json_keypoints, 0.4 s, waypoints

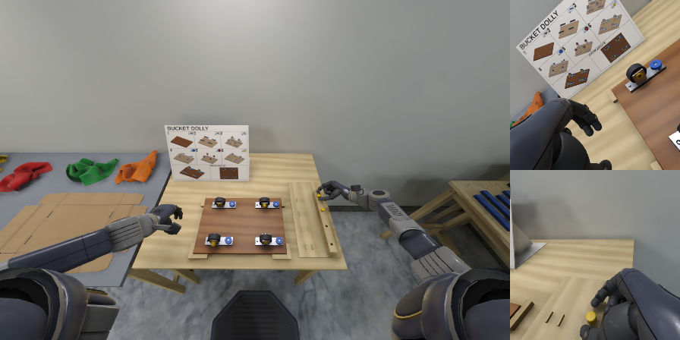R 563 -314 60, 1 71 -70, 100 -1 0, 16, tips 16 25 125, 15 69 126, 7 44 74, -10 40 66, -22 39 60. L 381 301 138, 0 0 -100, -100 0 0, 42, tips 15 -18 124, 24 -75 125, 6 -76 125, -10 -40 66, -21 -40 59. Base. Head 0 49. Camera 111 0 757, 66 0 -75, 0 -100 0
{"right": {"points": [562.1, -398.9, 144.4, 545.2, -313.6, 59.8, 581.2, -313.9, 59.9], "thumb": [15.5, 25.3, 124.7], "index": [15.1, 68.9, 126.0], "middle": [6.6, 43.7, 74.0], "ring": [-9.7, 40.0, 66.2], "little": [-21.5, 39.4, 59.5]}, "left": {"points": [380.8, 301.7, 257.7, 350.0, 301.1, 137.7, 412.0, 301.4, 137.8], "thumb": [15.5, -18.3, 124.1], "index": [24.2, -75.1, 125.1], "middle": [6.0, -75.7, 124.8], "ring": [-10.1, -39.8, 66.2], "little": [-21.2, -39.5, 59.2]}, "base": [0.0, 0.0, 0.000], "head": [0.002, 0.850]}

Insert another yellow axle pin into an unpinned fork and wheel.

{"right": {"points": [561.0, -398.6, 143.3, 548.7, -313.6, 58.5, 575.4, -313.8, 58.6], "thumb": [14.5, 31.3, 124.7], "index": [15.1, 61.9, 126.0], "middle": [6.5, 43.3, 73.5], "ring": [-9.7, 40.0, 66.0], "little": [-20.9, 39.3, 58.9]}, "left": {"points": [380.7, 301.7, 257.8, 349.8, 301.1, 137.7, 412.1, 301.3, 137.8], "thumb": [15.3, -18.2, 124.1], "index": [24.2, -74.9, 125.1], "middle": [6.0, -75.6, 124.8], "ring": [-10.1, -39.9, 65.6], "little": [-20.9, -39.5, 59.2]}, "head": [0.000, 0.849]}
